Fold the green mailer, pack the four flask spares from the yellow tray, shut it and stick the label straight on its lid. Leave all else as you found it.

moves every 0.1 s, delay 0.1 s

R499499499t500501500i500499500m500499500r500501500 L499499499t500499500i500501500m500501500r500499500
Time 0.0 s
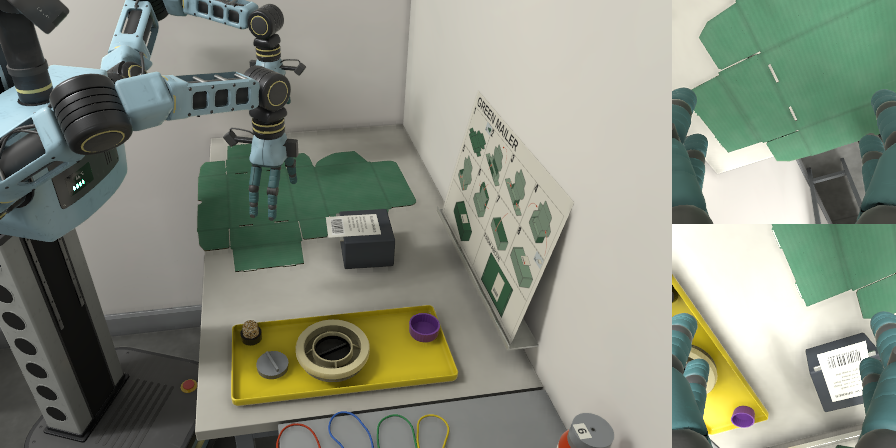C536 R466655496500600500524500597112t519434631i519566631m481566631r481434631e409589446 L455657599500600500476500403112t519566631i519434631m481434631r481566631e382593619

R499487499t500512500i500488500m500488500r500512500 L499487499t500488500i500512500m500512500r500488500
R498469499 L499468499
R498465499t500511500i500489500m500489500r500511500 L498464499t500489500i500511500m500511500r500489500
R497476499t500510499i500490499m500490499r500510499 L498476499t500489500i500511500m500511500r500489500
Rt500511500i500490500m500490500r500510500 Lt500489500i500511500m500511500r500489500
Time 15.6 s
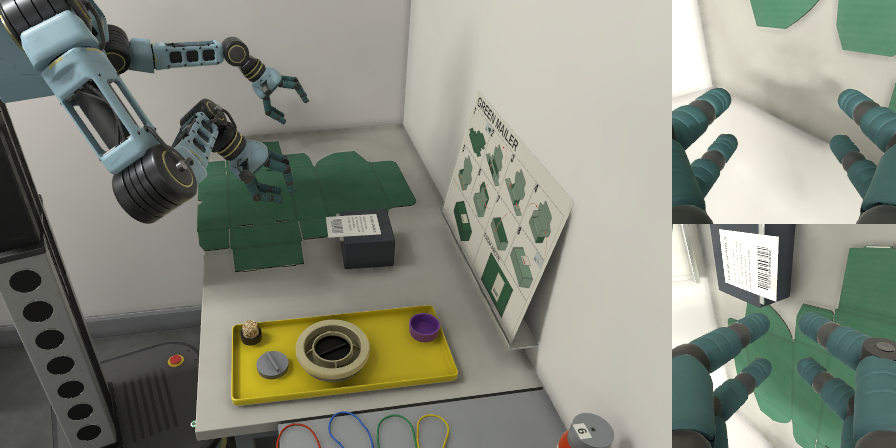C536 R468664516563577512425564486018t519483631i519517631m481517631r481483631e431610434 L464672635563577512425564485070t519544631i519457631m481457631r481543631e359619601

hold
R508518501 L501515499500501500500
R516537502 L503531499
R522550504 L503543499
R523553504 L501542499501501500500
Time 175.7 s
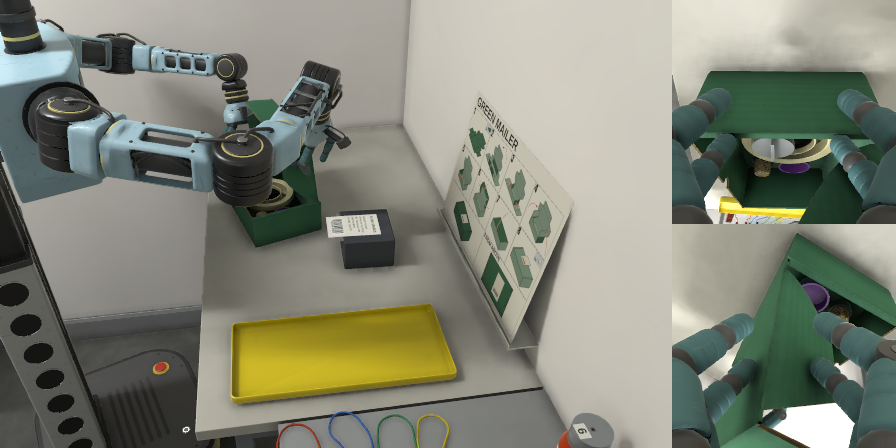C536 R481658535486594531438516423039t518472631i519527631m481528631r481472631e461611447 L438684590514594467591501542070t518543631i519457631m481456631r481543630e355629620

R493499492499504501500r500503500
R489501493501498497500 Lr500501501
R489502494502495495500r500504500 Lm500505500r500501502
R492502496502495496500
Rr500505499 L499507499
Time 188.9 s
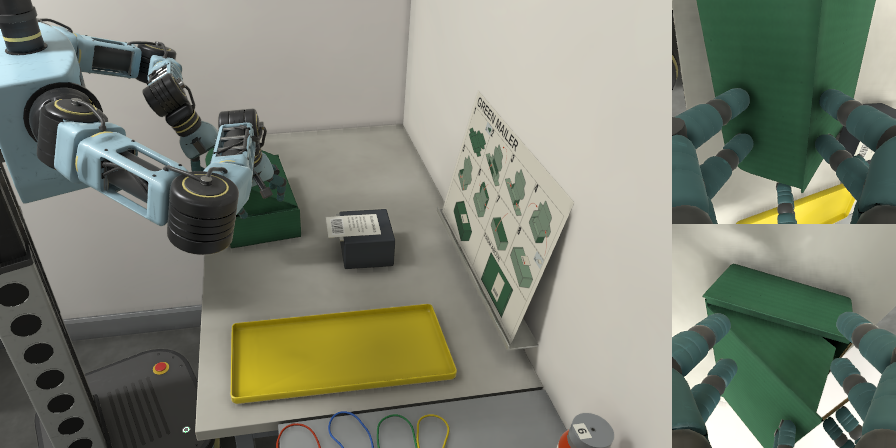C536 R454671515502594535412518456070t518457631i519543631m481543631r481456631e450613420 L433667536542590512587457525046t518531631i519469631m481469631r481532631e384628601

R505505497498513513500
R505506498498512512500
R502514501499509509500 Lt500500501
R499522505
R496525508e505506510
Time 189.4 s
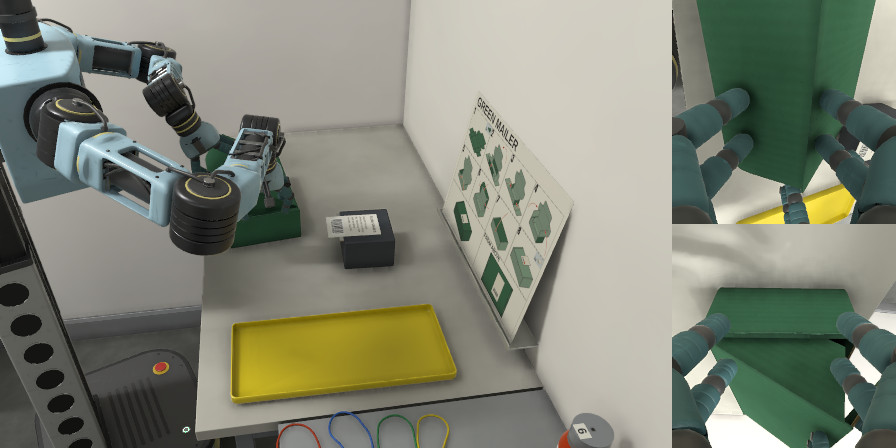C536 R457675514491594533404500472070t518457631i519543631m481543631r481456631e451614421 L433667536542590512587457525046t518531631i519469631m481469631r481532631e384628601

R496521510e505507511
R496515510e505506511
R497510509
R497509505 Lt500499499
R498510502
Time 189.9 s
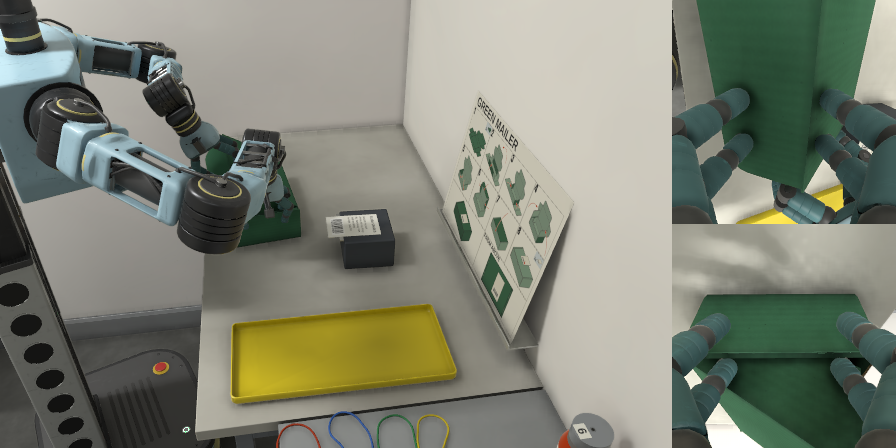C536 R456683518490594533404500473070t518457631i519543631m481543631r481456631e453617425 L433667537542590512587457525046t518531632i519469631m481469631r481532631e384628601

hold
hold
R499505500
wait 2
Rm500500501 L503499501502500494500
Rr500501501 L507498501503500488500
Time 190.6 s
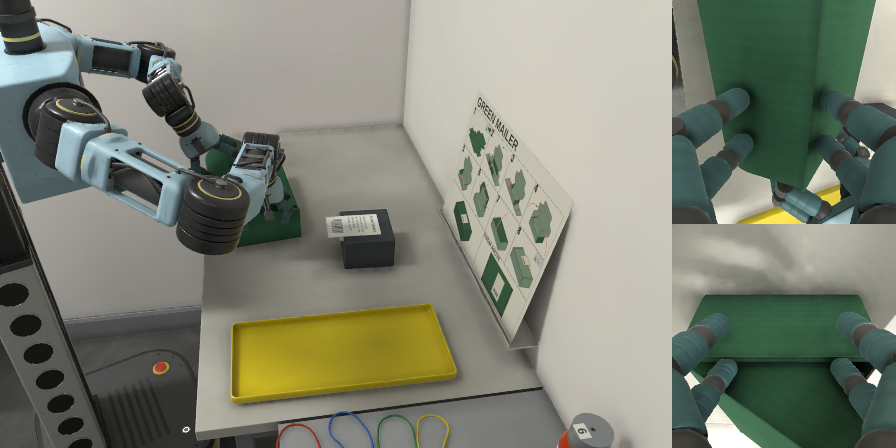C536 R455684518491594534404500473070t518457631i519543631m481543630r481456631e453618425 L433667536542590512587456525046t518531631i519469631m481469631r481532631e384628601

L509502501504500485500
Rm500501501 L509508502503500487500
L509515503501500496500
Rm500501501 L508520503499500505500
L503523502499500505500
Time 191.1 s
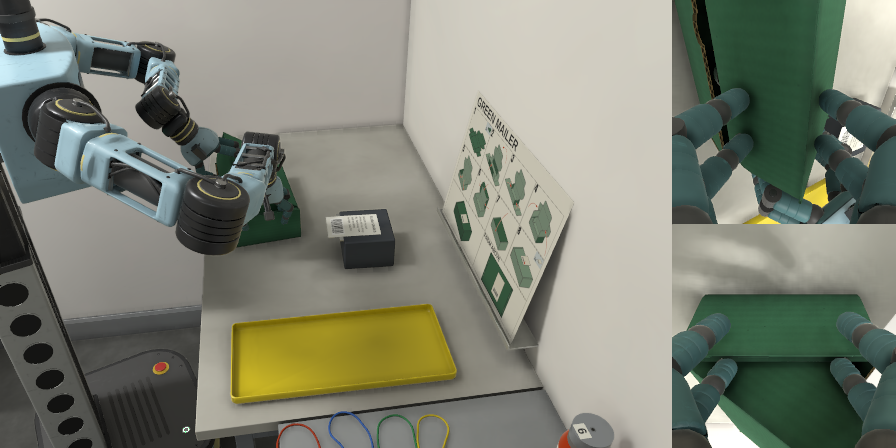C536 R455684518490594534404500473070t518457631i519543631m481543631r481456631e453618425 L437669537556582516578442522045t518531631i519469631m481469631r481531631e384628601

L498523500500500500500
L496517499i500500501
Rm500501501r500502501
Lt500500501m500502500
hold
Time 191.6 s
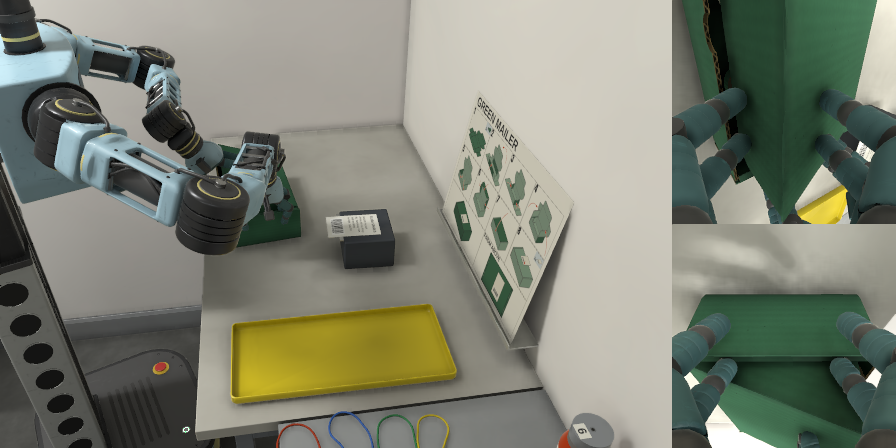C536 R455684518490594534404500473070t518457631i519543631m481543631r481456631e453618425 L437677537554583516580444522047t518531631i519468631m481467631r481532631e382631601

Li500502500
L500500501499500501500t500503500i500499499m500499499r500503500
Rm500502500r500502500 L499500500498500506500t500504500i500498499
L498499500497500512500t500505499i500497499m500497499r500505500
L497497500496500516500i500497500
Rr500502500 L497496500495500518500t500504500i500496500m500497500r500504500
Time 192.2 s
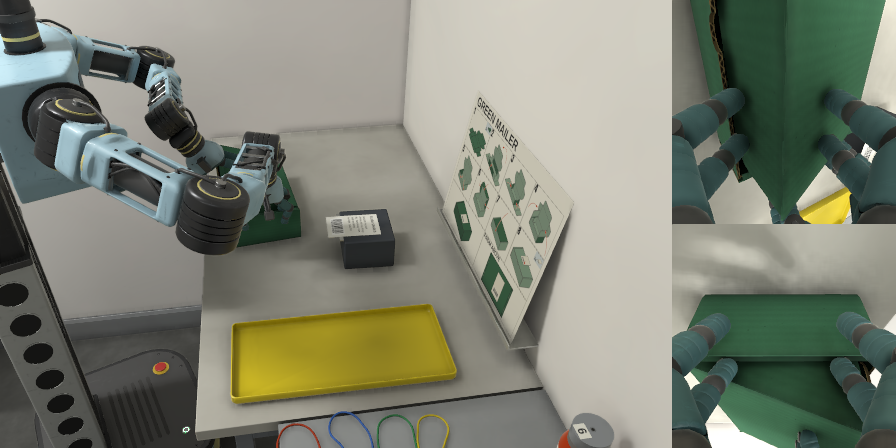C536 R455684518490594534404500473070t518457631i519543631m481543631r481456631e453618425 L437677537548586514583450523054t518535631i519466631m481466631r481535631e383631601

L497496500495500518500t500503500i500498500r500503500
L497496500495500518500r500503500
L498497500495500517500
L498497500495500517500
L499498500t500496500i500506500m500506500r500494500
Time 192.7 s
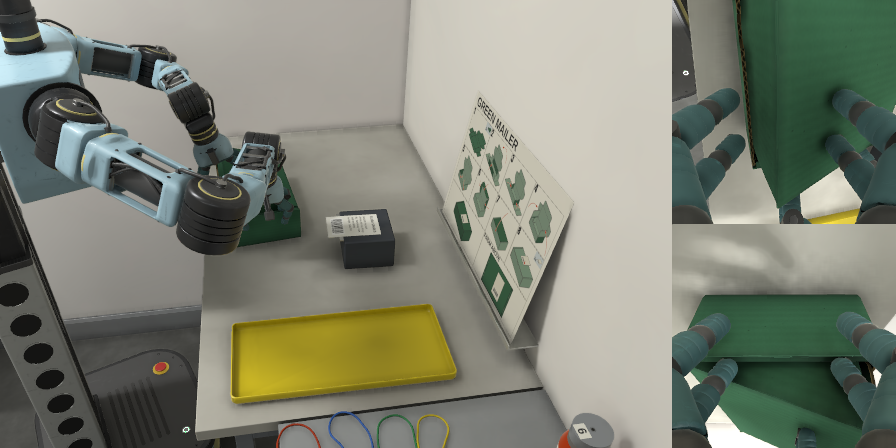C536 R456684518490594534404500473070t518457631i519543631m481544631r481457631e453618425 L435676537523597507593476526061t518540631i519463631m481463631r481540631e385630599

Rr500502501 L499498500498500506500t500493500i500510500m500510500r500489500
Lt500492500i500510499m500510499r500488499
Lt500491499i500508499m500508499r500487499
Lt500493499i500506499m500506499r500489499
Lt500497500i500501500m500501500r500494500
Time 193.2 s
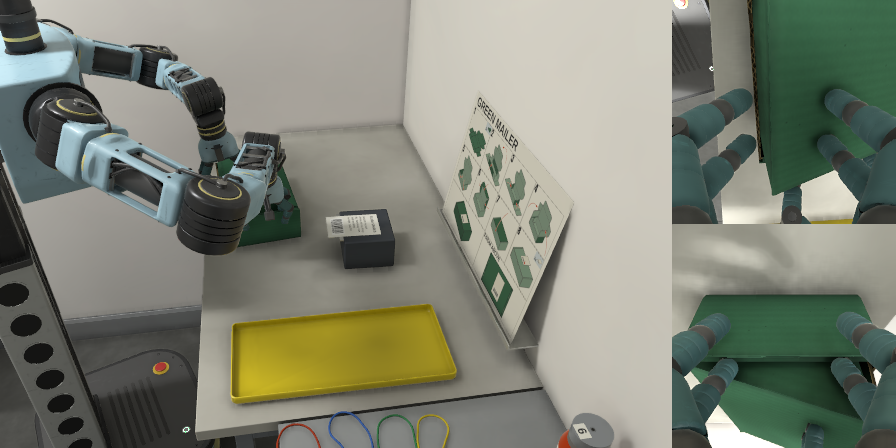C536 R456684518490594534404500473070t518457631i519543631m481544631r481457631e453618425 L435675537513599504595486527045t518534631i519472630m481472630r481532631e386629598

Lt500501500i500497500m500497500r500499500
L499501500t500504501i500493501m500493501r500503500
L498503500500500502500i500493501m500493501r500504500
L498504500499500504500t500504501i500494501m500494501
L498506500498500505500i500496500r500503500
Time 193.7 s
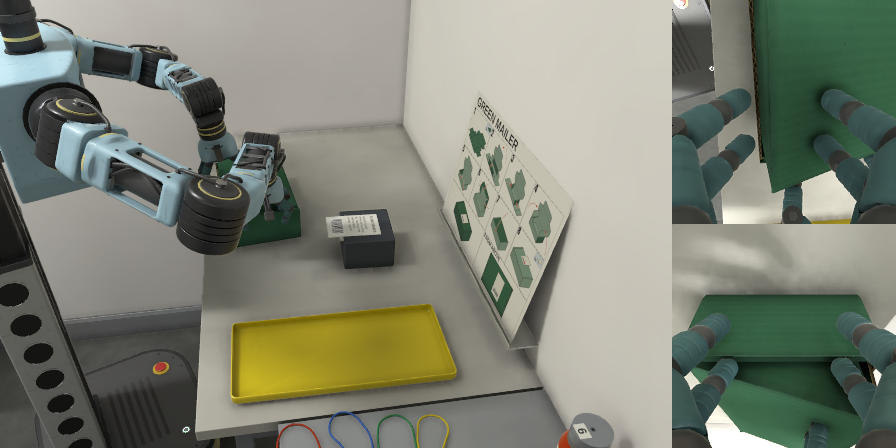C536 R456684518491594534404500473070t518457631i519543631m481544631r481457631e453618425 L435675536513599504595487527047t518533631i519469631m481470631r481531631e386629598

L498506500498501505500t500502500i500497500m500497500r500503500
L498506500499500505500
L498506500499500505500t500501500i500498500m500498500
L498507500499500504500t500501500r500502501
L498507501499500503500
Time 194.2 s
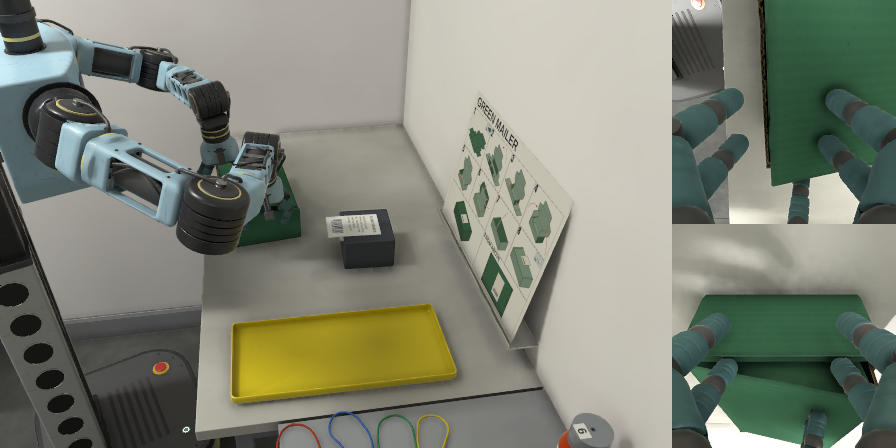C536 R455684518491594534404500473070t518457631i519543631m481543631r481457631e453618425 L434678536505600502596495527054t518536631i519465631m481465631r481534630e386630596

R498504499 L498507500499500502500m500499500
R499503498m500501501 L498507500499500502500r500501500
R499502497 L498507500499500502500
R499501497 L498506500
R499499497 L499506500500500501500
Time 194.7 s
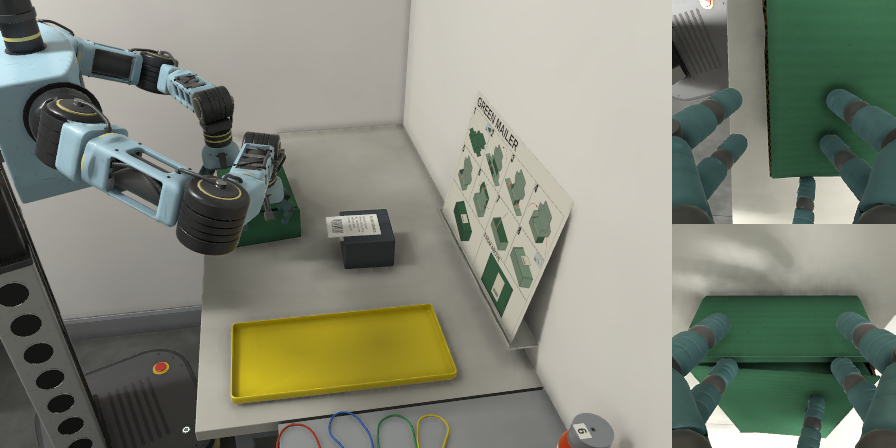C536 R456684518490594534404500473070t518457631i519543631m481544631r481457631e452618425 L433681536501600500596499527056t518536631i519464631m481464631r481536631e386632596

R499498498 L498506500500500501500
R499497498 L498507500
R499496498m500499500r500499500 L498506501
Rm500499499
L498503501
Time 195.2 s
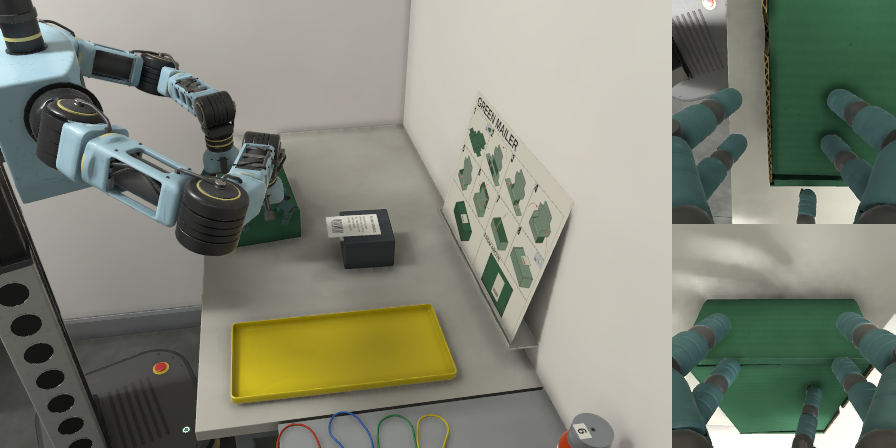C536 R456684517490594533404500473070t518457631i519543631m481544632r481458632e452617424 L433683536500600500596500527056t518536631i519464631m481464631r481536631e386633596

hold
hold
hold
R500485494 L499495500
R502472489500501498500t500505500i500495500m500494500r500505500 L499487502t500491500i500511500m500512500r500490500
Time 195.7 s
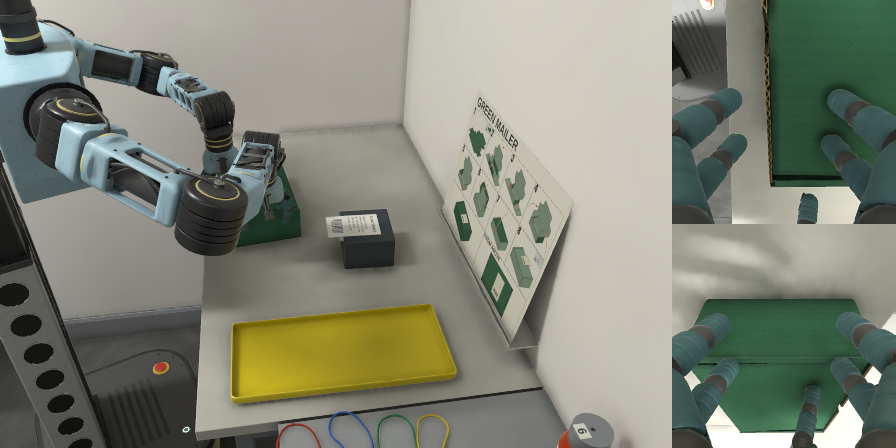C536 R456683516490594533404500473070t518457631i519543631m481543631r481457632e452617424 L433683536501600501596499527056t518537631i519464631m481464631r481536631e385633596

R502471490499502491500t500511500i500488500m500488500r500511500 L500472509t500485498i500521497m500522497r500480497
R500480496498503483500t500511500m500488500 L500463520t500479495i500532491m500532491r500470492
R498489501498504478500t500512500i500488500m500488500r500511500 L501466536t500497500i500503500m500502500r500498500
R498494503499503483500t500512500i500488500m500488500r500512500 L501480532t500492502i500505502m500505502r500495502
Rt500512500i500488500m500488500r500513500 Lt500493503i500497504m500497504r500497504
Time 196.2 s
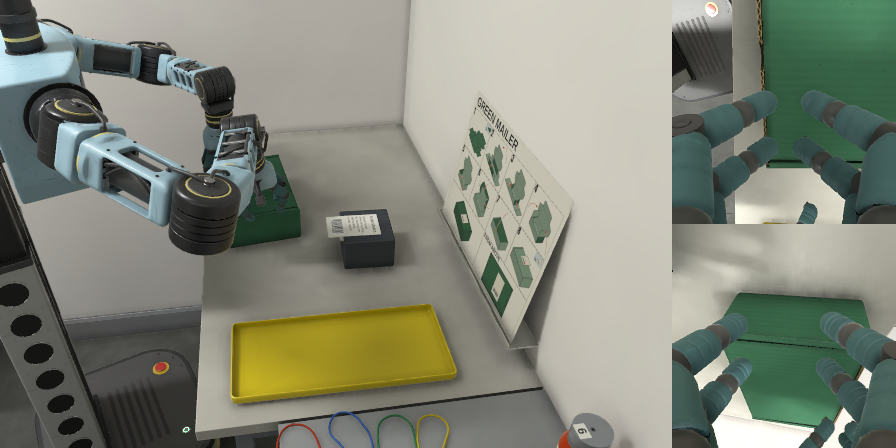C536 R457674514511594531405519476044t518470631i519531631m481530631r481469632e451614420 L434671544500600500596500527019t518521629i519485628m481485628r481517628e384628600

Rt500504499i500493499m500494499r500507499 Lt500490501m500501502
Rt500502500i500498500m500498500 Lt500495500i500504501m500503501r500496501
Rt500505499i500493498m500494499r500508498 Lt500496498i500506498m500506498r500495498
R499498500500500497500t500501500i500499500m500499500r500502500 L499498507t500499500i500501500m500501500r500499500
R499496501499501493500t500505499i500492498m500493498r500508498 L500496518t500495498i500506497m500507497r500492497
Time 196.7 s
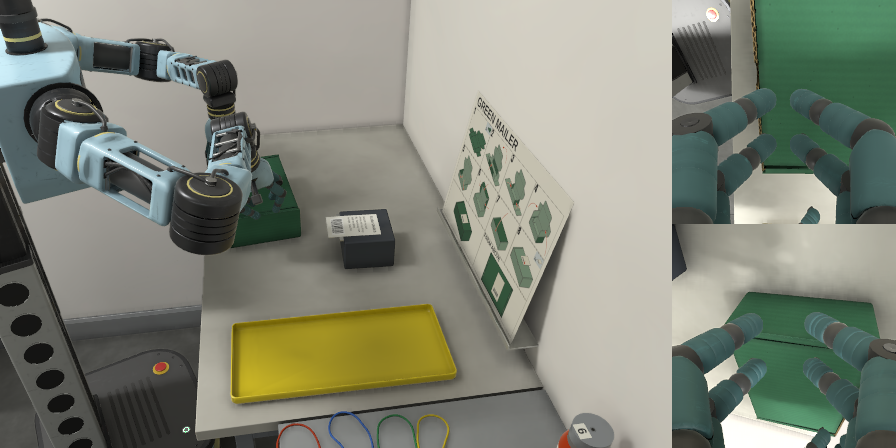C536 R457673514515594531405523477024t518480631i519520631m481521631r481480631e451614421 L434671547500600500596500527007t518511630i519488630m481488630r481511631e383627603

R499495501498502486500t500500501i500500501m500500501r500499500 L501496534t500490496i500514494m500514494r500484493
R499494502498503480500t500505499i500493498m500493498r500507498 L503499549t500501501i500499501m500499501r500501501
R503496503498504476500t500499500i500502501m500501501r500497501 L503504559i500496502m500496502
R508498503498505475500 L503508562t500505502
R513501503498505474500 L502507547m500498501
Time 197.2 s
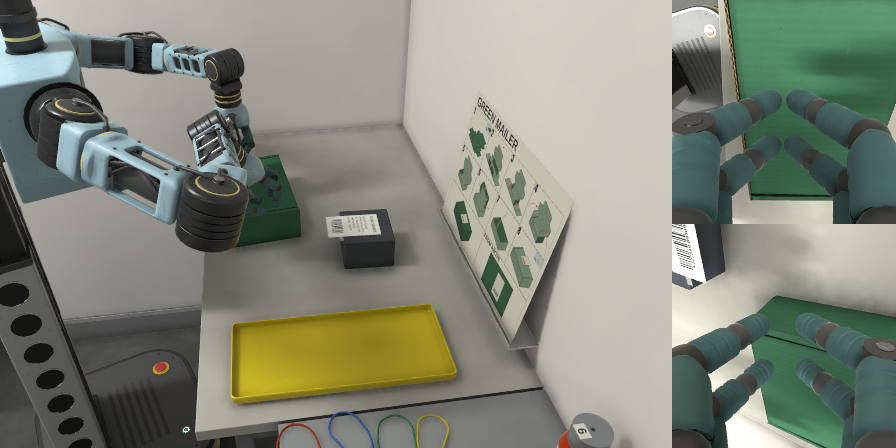C536 R459671514540587528414546480018t518482630i519516630m481517630r481484630e452616424 L435671565500600500596500527004t518510631i519490630m481490630r481509630e376625610

R515503503498504474500 L501504525i500499501
R515503503498504474500
R515503502498504475500
R511503502499503481500
R506501501499502489500 L499500500
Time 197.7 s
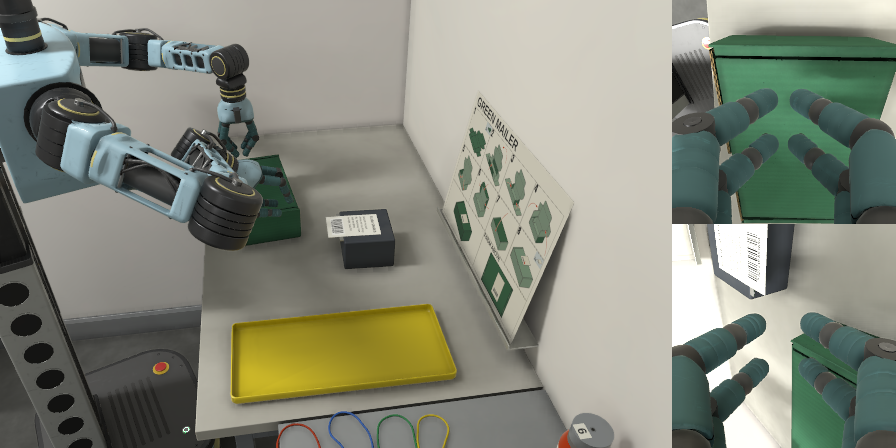C536 R466672516572566522436575483022t518481631i519519631m481519631r481481631e455622433 L436672574500600500596500527007t518511631i519488631m481488631r481511631e371625614

hold
hold
hold
B498499498
B491493486
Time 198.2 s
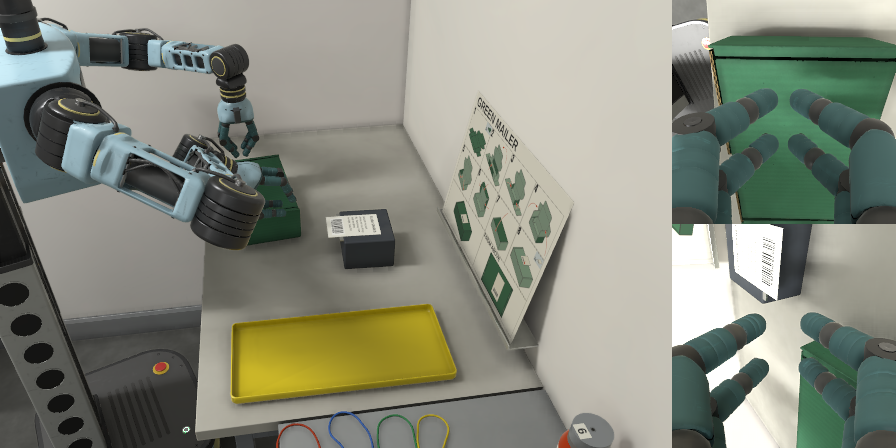C536 R468672516576562521441579483022t518481631i519519631m481519631r481481631e455624435 L436672574500600500596500527007t518511631i519488631m481488631r481511631e371625614

R498500499 B481486471
B475482461
B478484465
B488490481
hold
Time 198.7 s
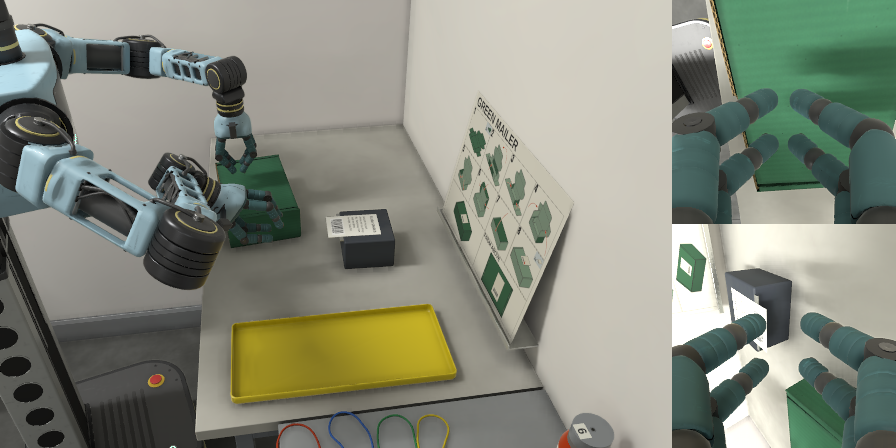C536 R463672491578561513439579490022t518481631i519519631m481519631r481481631e444624415 L437671552500600501599500517007t518511631i519488631m481488631r481511631e377625602

R503501509499500500500
hold
hold
hold
hold
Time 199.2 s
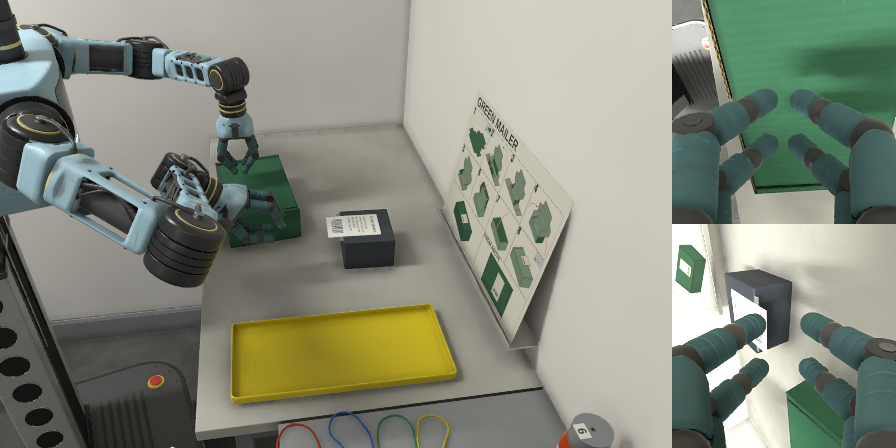C536 R464672493578562513439579490022t518481631i519519631m481519631r481481631e443624414 L438672554500600500599500517007t518511631i519488631m481488631r481511631e378625600

R499500500
hold
hold
hold
hold
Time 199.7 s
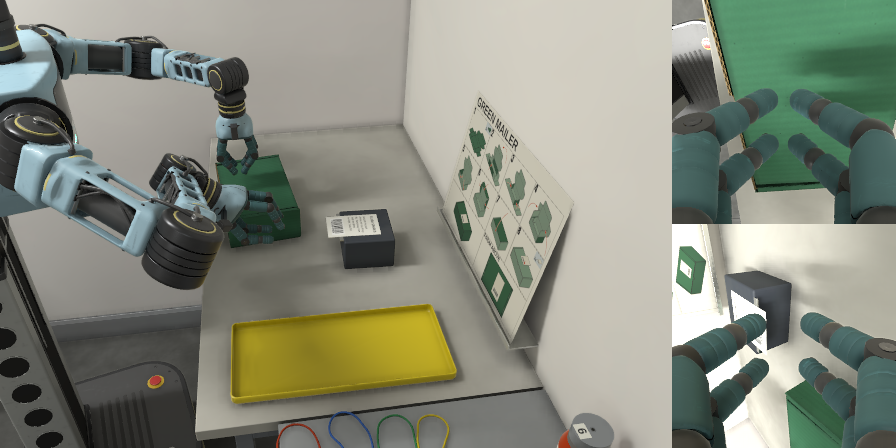C536 R464672493578562513439579490022t518481631i519519631m481519631r481481631e443624414 L438672554500600500599500517007t518511631i519488631m481488631r481511631e378625600

R507502509501501493500 L499497516500498499500
R515504520502502487500 L500495532500496499500
R521506528502503482500 L501494545500494499500
R521505530502503481500 L501494547500494499500
R521505529503503480500 L500494547501493498500
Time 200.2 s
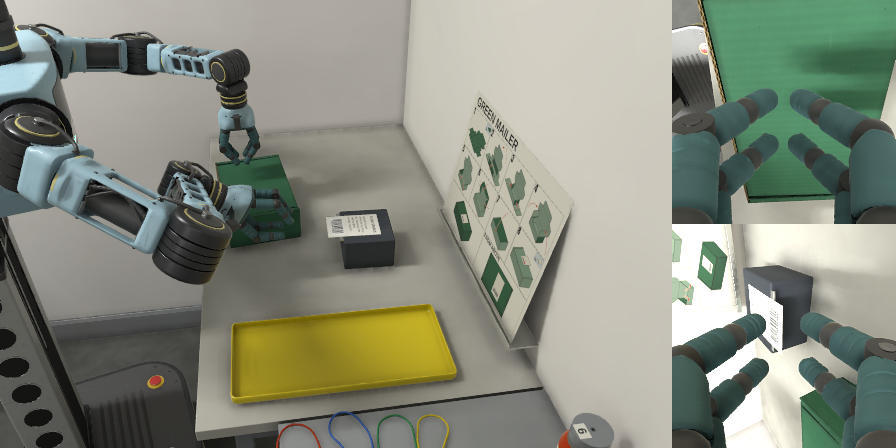C536 R469674499586549512452587493022t518481631i519519631m481519631r481481631e444628420 L439671565501600500598499522007t518511631i519488631m481488631r481511631e374623604

R522506528503503481500 L500494543501494498500
R527513524502502484500 L499495530
R531518519502501488500
R524515511501500492500 L500499503501499500500
L500499499
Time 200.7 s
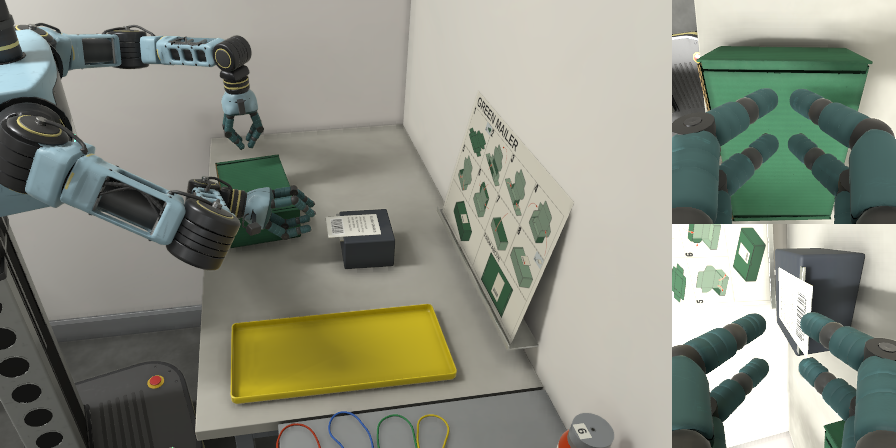C536 R481679510596526509474597497022t518481631i519519631m481519631r481481631e445635435 L439669579503600500596497528007t518511631i519488631m481488631r481511631e367621609

hold
hold
hold
R504510501
R509520501
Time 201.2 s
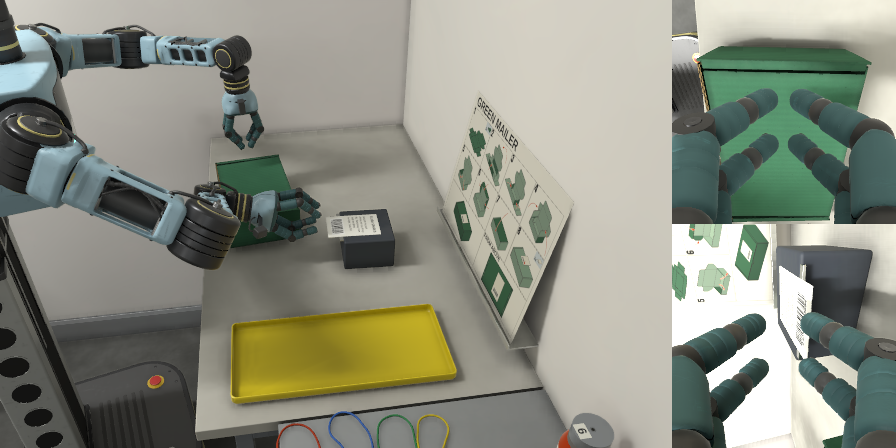C536 R483680511597524510476597497022t518481631i519519631m481519631r481481631e444636437 L439669579503600501596497528007t518511631i519488631m481488631r481511631e367621609

R514521501
R516514501
R517506501
R515502501e503496504
R510500500
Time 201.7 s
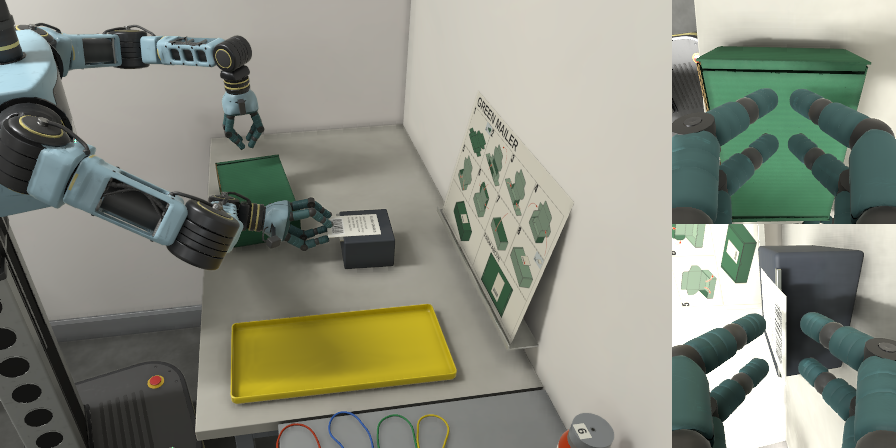C536 R490687512597524510476597497022t518481631i519519631m481519631r481481631e443638439 L439669579503600501596497528007t518511631i519488631m481488631r481511631e367621608

R505500500
hold
Rt500504500i500495500m500495500r500505500
hold
Rt500504500i500495500m500495500
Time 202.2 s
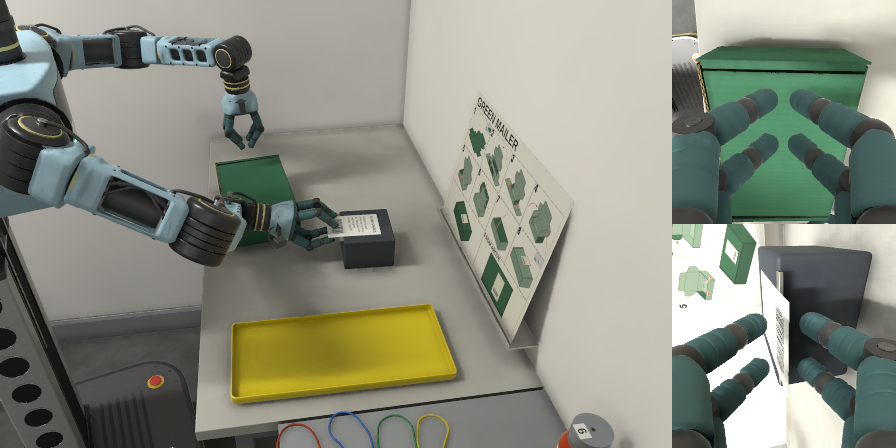C536 R492687512597524510476597497019t518482631i519517631m481517631r481482631e444637440 L439669579503600501596497528007t518511631i519488631m481488631r481511631e367621609

Rt500504500i500495500m500495500r500505500
Rt500504500i500495500m500495500r500505500
Rt500504500i500495500m500495500
Rt500504500i500495500m500495500r500505500
Rt500504500i500495500m500495500r500505500
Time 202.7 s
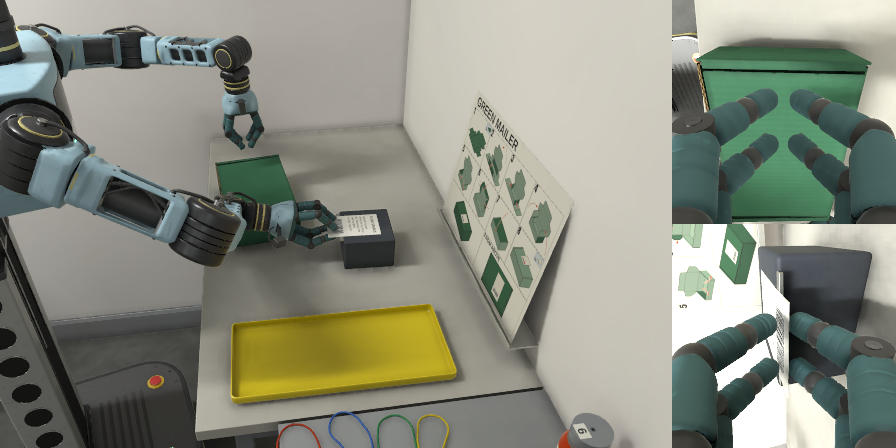C536 R492687512597524510476597497005t518488631i519510631m481510631r481489631e444637440 L439669579503600501596497528007t518511631i519488631m481488631r481511631e367621609

Rt500504500i500495500m500495500r500505500
Rt500504500r500505500
R499498499t500500501i500499500m500499500r500501500
R498492499t500505497i500491495m500491495r500510495
R497484499t500510494i500482490m500482490r500518490
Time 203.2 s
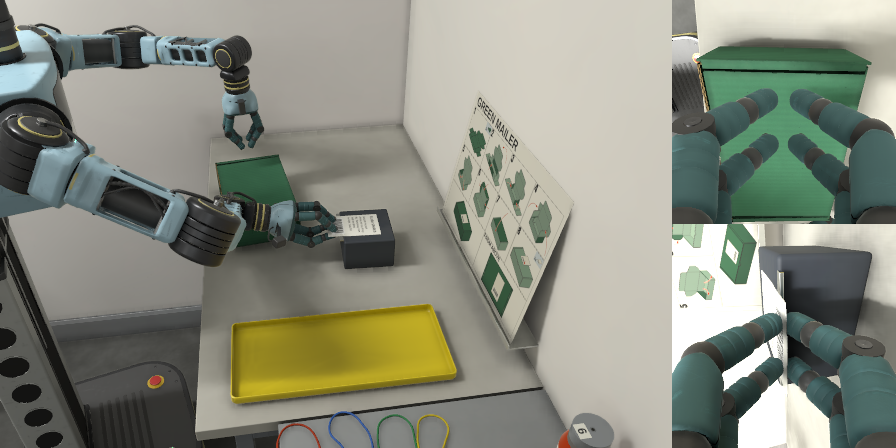C536 R492687512597524510476597497000t518492631i519507632m481507632r481492632e444637440 L439669579503600501596497528007t518511631i519488631m481488631r481511631e367621609

R493475499t500515491i500476485m500476485r500523485
R488467499t500513493i500478487r500522487
R485461498
R484459498m500478487
R488470498
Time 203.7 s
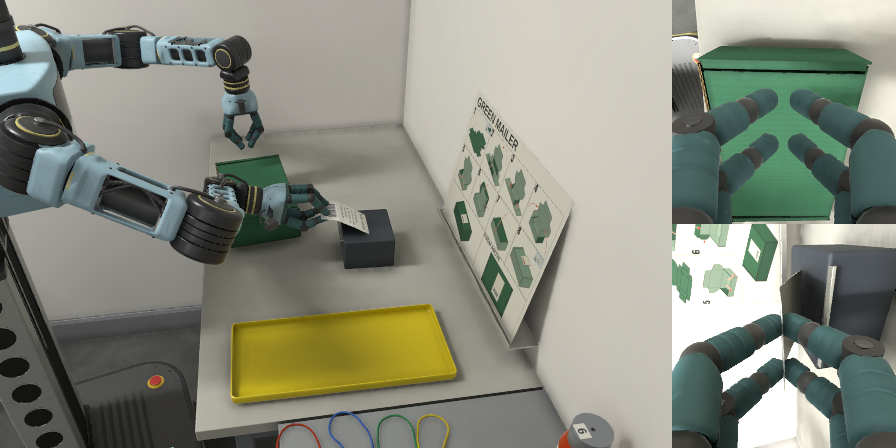C536 R488674512596524510476597497000t518494630i519504630m481505630r481494630e446633437 L439669579503600501596497528007t518511631i519488631m481488631r481511631e367621609

hold
hold
hold
hold
R483499512500499501500 L511502493500501500500
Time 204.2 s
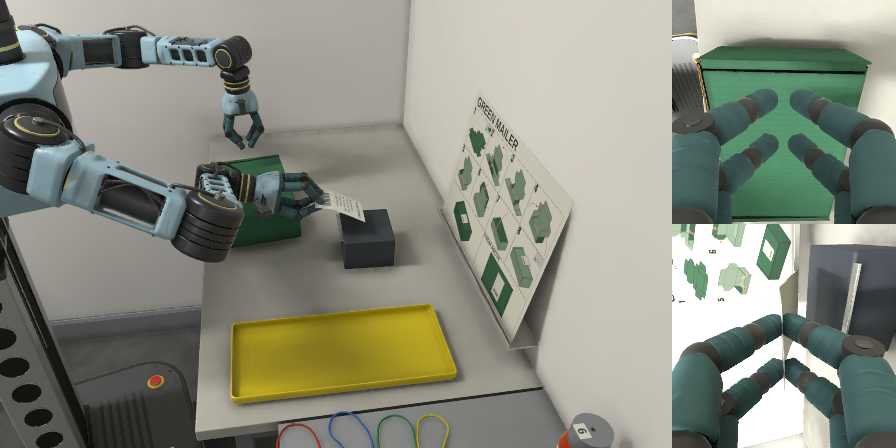C536 R486668511597524510476597497000t518494630i519504630m481505630r481494630e447630435 L439669579503600501596497528007t518511631i519488631m481488631r481511631e367621609

R467498524500497503500e499505524 L523504487
R456498533500496504500 L533506483500502500500
R455498535499496504500 L532506484
R454498535499496503500 L522503488
R454498535499495503500
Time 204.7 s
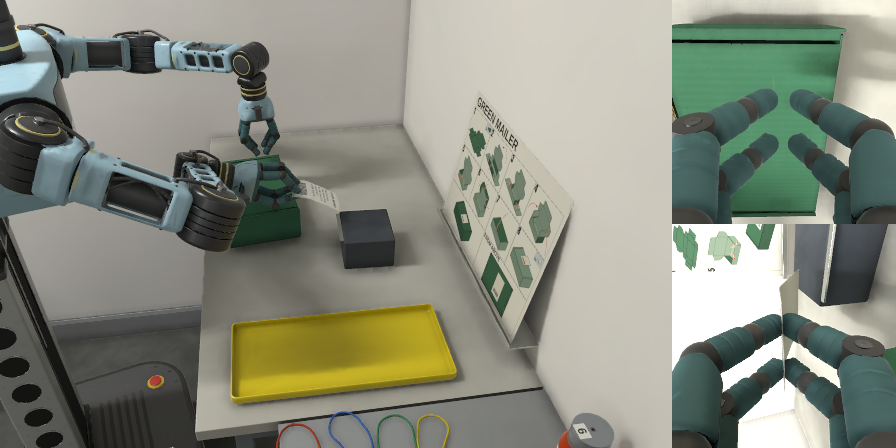C536 R471668523595529514472596495000t518494630i519504630m481505630r481494630e446633445 L450671574502600501596498526007t518511631i519488631m481488631r481511631e377622602

R453498535500495504500 L502499498
R454498535500495504500
R455498534500496504500
R455499534499495503500
R455498534499495503500
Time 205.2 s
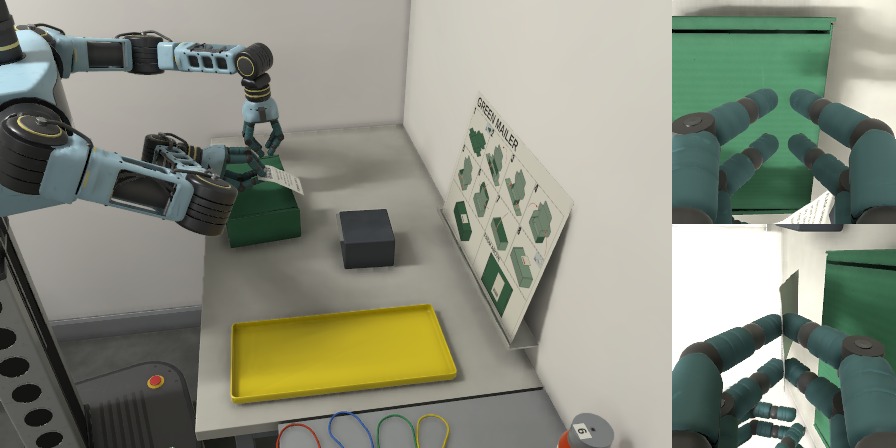C536 R451667539592534520467594493000t518494630i519504630m481505630r481494630e440638462 L451671573502600501596497526007t518511631i519488631m481488631r481511631e379622600

R457498532499495503500
R470498522500497503500
R485499510
hold
hold
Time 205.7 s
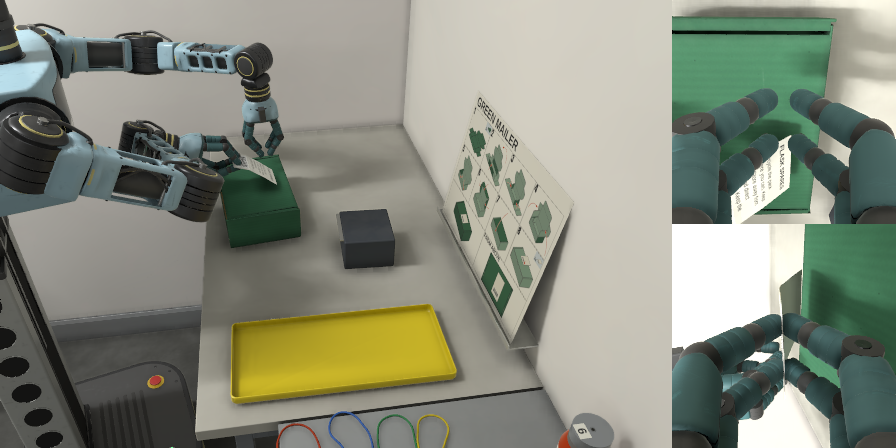C536 R437667550590538524464593490000t518494630i519504630m481505630r481494630e432640475 L451671573503600501596497526007t518511631i519488631m481488631r481511631e379622600

hold
hold
hold
L499499498
R500499498
hold
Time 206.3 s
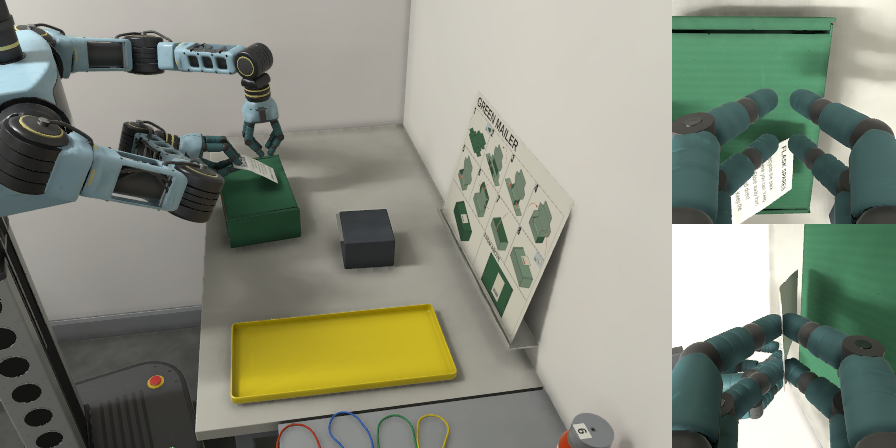C536 R437667550589538524464593490000t518494630i519504630m481505630r481494630e432640475 L451671573503600501596497526007t518511631i519488631m481488631r481511631e379622600

hold
hold
R503509499
R505518500500500502500
R502524499499500506500
R497523498498500510500 L500500496
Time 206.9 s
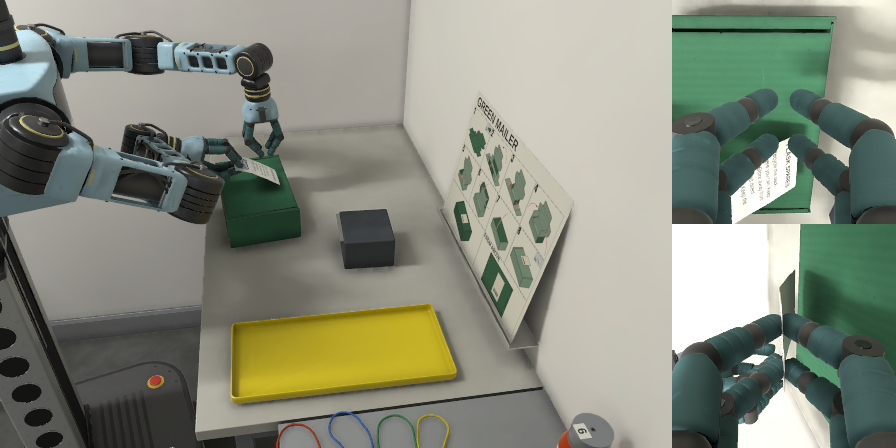C536 R438670550589538524463592490000t518494630i519504630m481505630r481494630e431641474 L451671573503600501596497526007t518511631i519488631m481488631r481511631e379622600

R493520497497499512500 L503503481
R493517497497499512500 L506506465
R495511498 L509509454
R498505498499500504500 L509512453
L507518466
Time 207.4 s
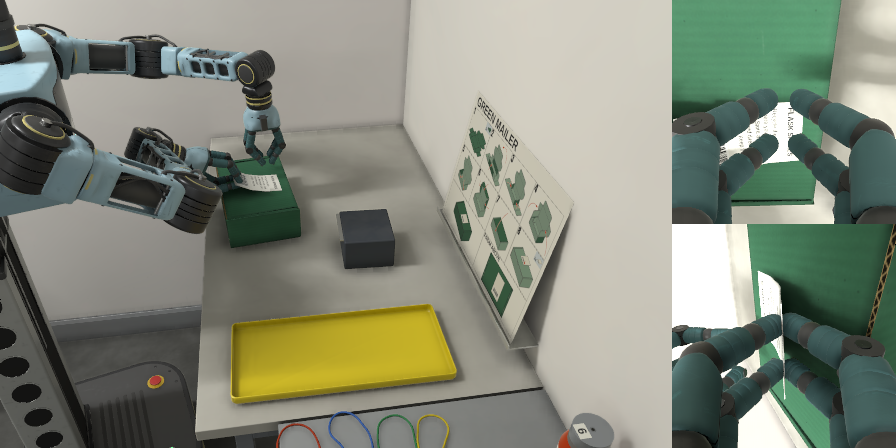C536 R436679549583551523450586487000t518494630i519504630m481505630r481494630e430644472 L453673566502600501596497526007t518511631i519488631m481488631r481511631e383623596

L503523481
L500522493
L499516498
L499511499
Rt500512494m500477486 L499509499
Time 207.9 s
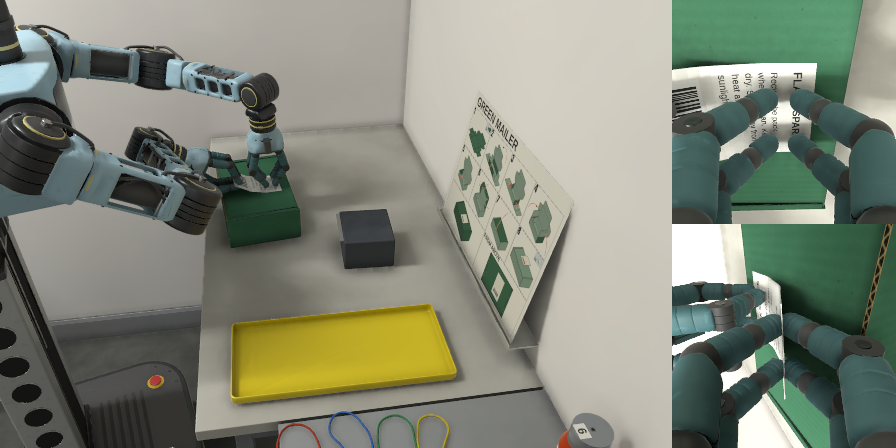C536 R436680549582553522449585486000t518494630i519504630m481505630r481494630e430644472 L455682555502600501596498526007t518511631i519488631m481488631r481511631e387627590

hold
Lr500501500
hold
hold
Rt500506497i500489494m500488494r500512494 Lm500500501
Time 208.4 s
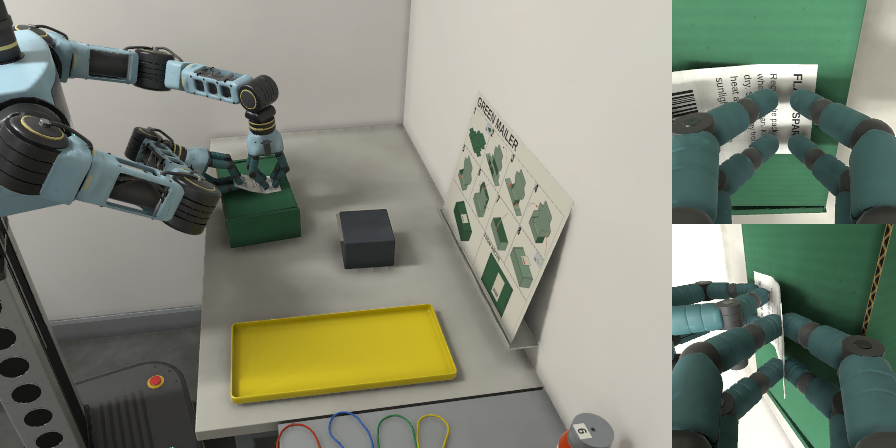C536 R436679549582553523449585486000t518494630i519504630m481505630r481494630e430644472 L455683555503600501596497526007t518512631i519488631m481489631r481511631e387628590

Rt500499500i500500501m500501500r500501500 Lr500501501
Rt500498500i500502500m500502500r500498500
Rt500496500i500504500m500504500r500496500 Li500500501
Rt500494500i500508499m500507500r500493500
Rt500494501i500508500m500509500 L500507499500500500500r500502501
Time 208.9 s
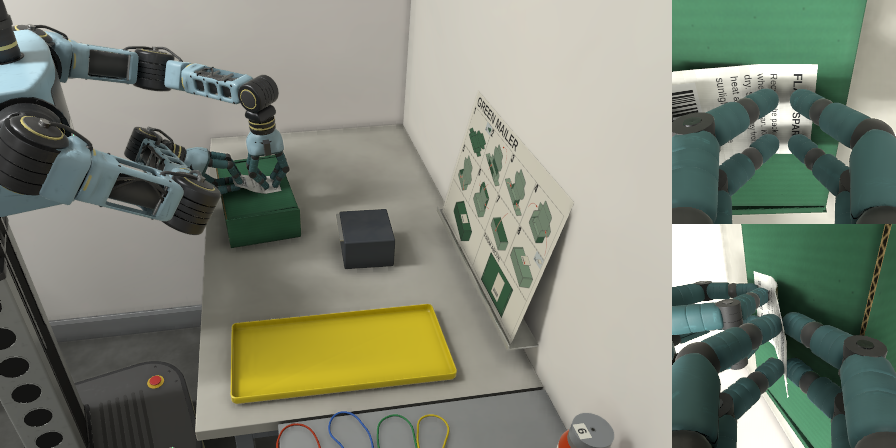C536 R436679549582553522449585486000t518491630i519507631m481507631r481492631e430644472 L455683555503600501596497526007t518512631i519489631m481489631r481511631e387628590

Rt500497501i500506500m500508500
Rm500506500 Lt500500501
R497500499r500499500 Lm500499501
R494499498
R490499497m500500499
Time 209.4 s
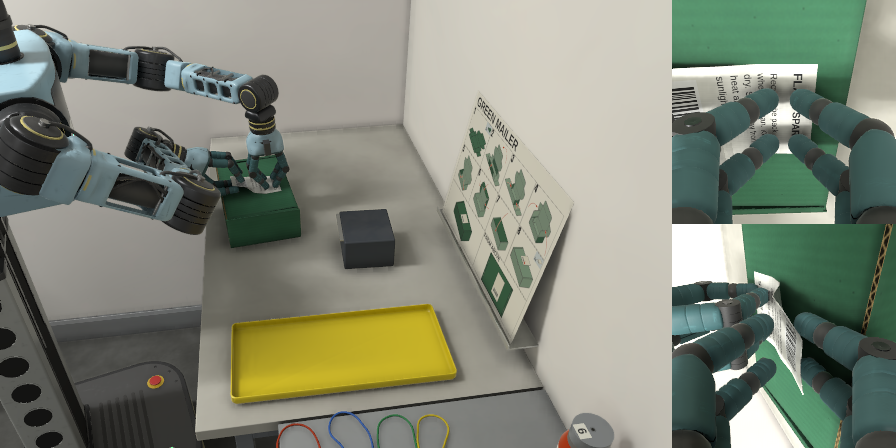C536 R436679549582553522449585486013t518486631i519515631m481517631r481486631e430644472 L455683555503600501596497526007t519511631i519488631m481489631r481511631e387628590

R486498496
R483497496m500499499
R480494495m500498499
R479493495 Li500502500
R478492495m500497498e496499506 Lt500501500m500502501r500501500
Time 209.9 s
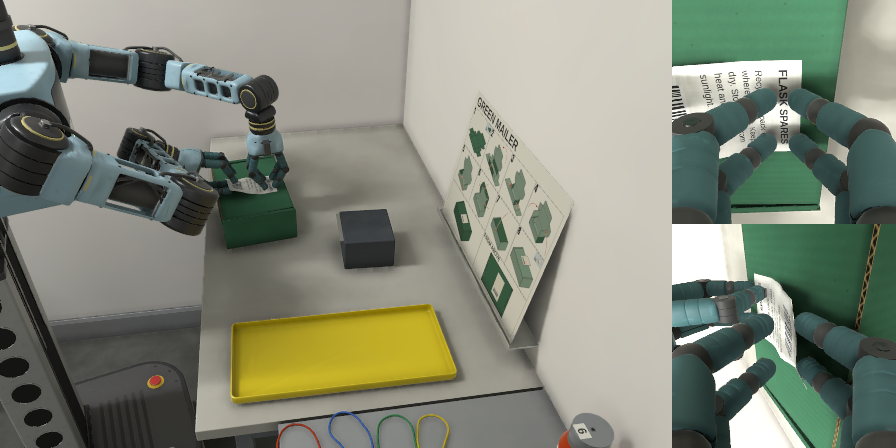C536 R432679548582553522449585487013t518486631i519515631m481517632r481486631e429645472 L455682554502600501597498526007t519511631i519487631m481487631r481512631e387628590

R480494496 Lm500503500r500499499
Rm500496497 Lm500506500
R491497499m500495497 Li500501500r500499500
Rm500495498 Lm500509499
Rm500499500 L500508501
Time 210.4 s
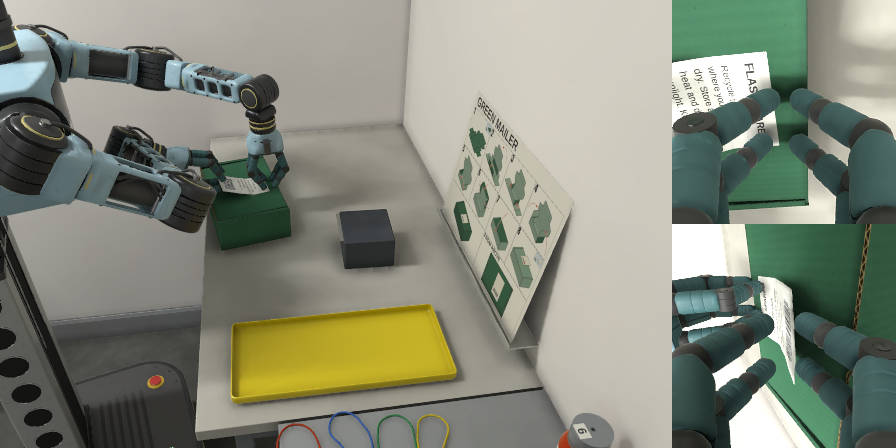C536 R425677546582553522449585486013t518486631i519515631m481515630r481486631e427645474 L455682554502600500597498526005t519512631i519490631m481486632r481512631e387627590

Rm500501501 Lm500507499
Lt500499499i500498500
Rm500501501
R502501500 Li500498501
R502501500 Li500498501
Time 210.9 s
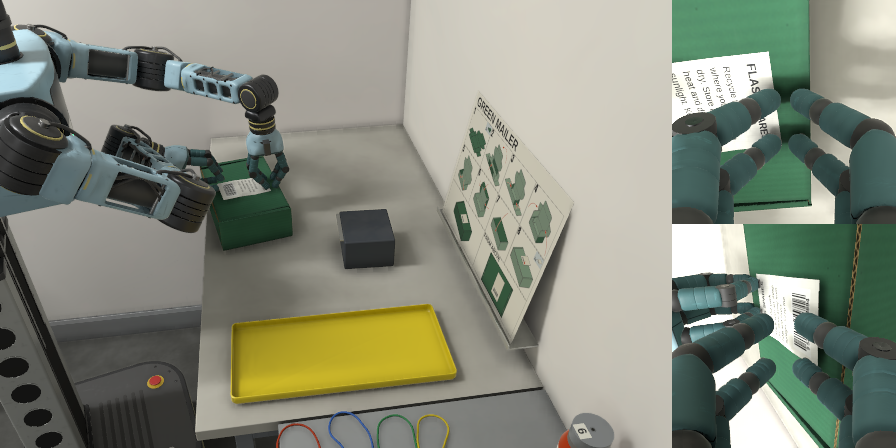C536 R425676546582553522449585486013t518486631i519515631m481514631r481486631e427645474 L455682554503600500597497526006t519512631i519490630m481490631r481511631e387627590

R502501500
Li500497501m500501500
Li500497502
Lm500499501
hold
L503507502i500497502m500498501r500501500
L507507504
